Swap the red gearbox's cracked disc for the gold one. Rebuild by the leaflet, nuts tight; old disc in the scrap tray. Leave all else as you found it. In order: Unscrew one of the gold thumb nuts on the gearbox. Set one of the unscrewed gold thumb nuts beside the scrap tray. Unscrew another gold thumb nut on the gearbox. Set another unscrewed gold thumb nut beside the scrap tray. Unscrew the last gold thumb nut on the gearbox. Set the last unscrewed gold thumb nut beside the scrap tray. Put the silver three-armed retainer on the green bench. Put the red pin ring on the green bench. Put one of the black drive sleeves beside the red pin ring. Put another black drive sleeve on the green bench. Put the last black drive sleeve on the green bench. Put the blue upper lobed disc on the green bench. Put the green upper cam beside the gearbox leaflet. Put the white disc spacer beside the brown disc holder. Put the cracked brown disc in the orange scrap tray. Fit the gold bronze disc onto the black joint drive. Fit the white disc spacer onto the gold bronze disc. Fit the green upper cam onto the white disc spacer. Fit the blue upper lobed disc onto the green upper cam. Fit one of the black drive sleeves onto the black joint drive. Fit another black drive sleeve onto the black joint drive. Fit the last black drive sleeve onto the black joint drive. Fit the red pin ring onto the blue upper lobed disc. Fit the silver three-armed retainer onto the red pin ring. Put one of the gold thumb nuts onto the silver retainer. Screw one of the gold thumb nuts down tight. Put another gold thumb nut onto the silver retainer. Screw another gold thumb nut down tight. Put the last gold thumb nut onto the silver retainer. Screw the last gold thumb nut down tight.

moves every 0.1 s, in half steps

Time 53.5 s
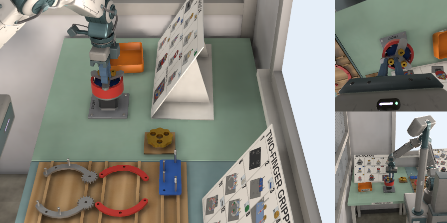C540 R455748582500600500509500600017e430637516

R500502496497394499500
R500502496498394501500
R500502496498394501500
R500502496498402501500
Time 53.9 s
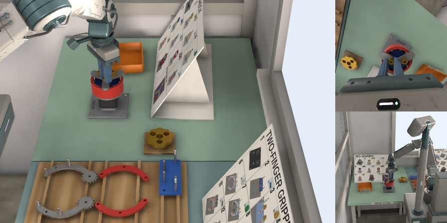C540 R455748583500600501436500577017e436643509

R500502496498416501500
R500502496498450501500
R500502496498482501500
hold
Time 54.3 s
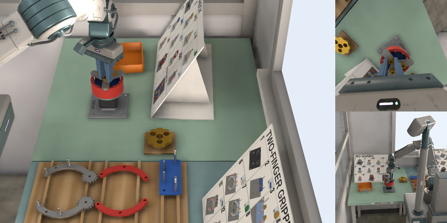C540 R455748583500600501415500553017e438647507

hold
R500500500500500500500
hold
hold
hold
R500500500500500500500
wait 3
R500500500500500500512
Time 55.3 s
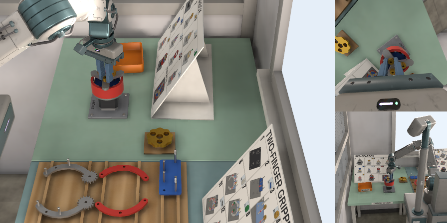C540 R455748583500600501415500553017e438647507

hold
hold
hold
hold
R501500497498524501500
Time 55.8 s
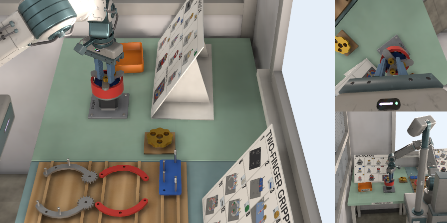C540 R455748583500600501416500554029e438647507

R500500496498560501500
R499500498500586500500
R499500498501600497500
R501500497500606500500
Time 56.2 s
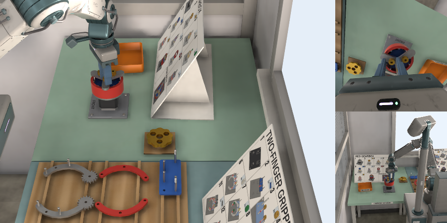C540 R455748582501600500466500594029e434641511

R500498500500606500500
R500498500500606500500
R500498500502608499500
R500500500502608499500
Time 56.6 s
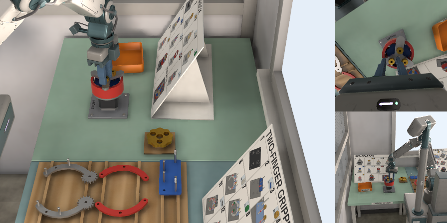C540 R455748582500600500544500590029e428636517

R500500500500606500500
R500500500500606500500
R500498500500608500500e478486526
R500498500500608500500
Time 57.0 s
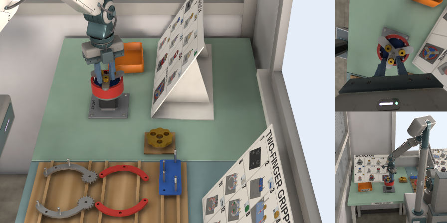C540 R455748582500600500595500531029e422632524

R500500500502606499500
R500500500502606499500
R499498498501608502500
R500498500501608502500
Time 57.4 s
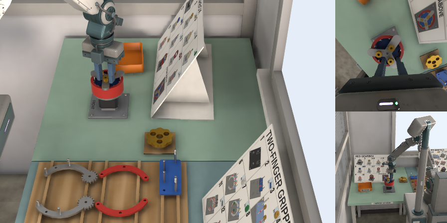C540 R455748582500600500589500453029e417629529

R500500500500606500500
R500500500500606500500
R500500500502608499500
R500498500502608499500
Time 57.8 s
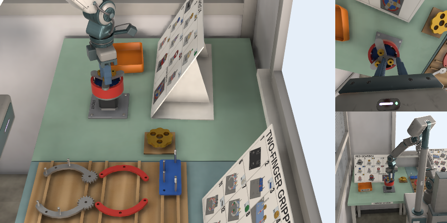C540 R455748582500600500528500404029e412627535

R500498500500606500500
R500500500501606502500
R500500500503608501500
R500500500502608499500
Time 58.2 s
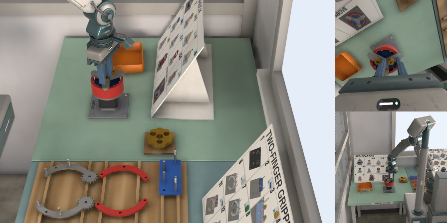C540 R455748582500600500451500413029e408627541

R500500500500606500500
R500500500500606500500
R500500500500606500500
R498500501501608502500
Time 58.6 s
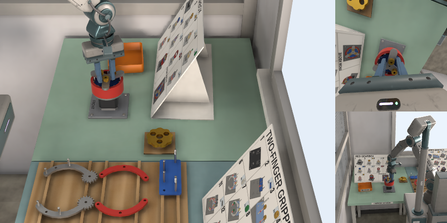C540 R455748582500600500403500474029e403627547

R500500500503608501500
R500500500502606499500
R499500498500606500500
R500500500500602500500
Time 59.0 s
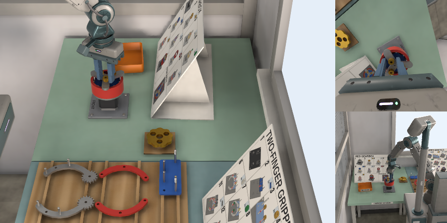C540 R455748582500600500414500551029e398628553

R500500500500592500500
R500500500500564500500
R500500500500530500500
hold
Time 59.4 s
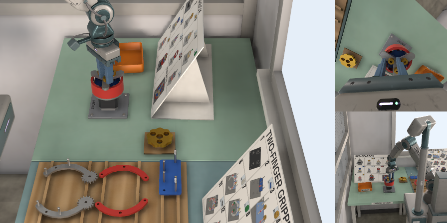C540 R455748582500600500440500580029e395629557

hold
R499500498500498500481
hold
hold
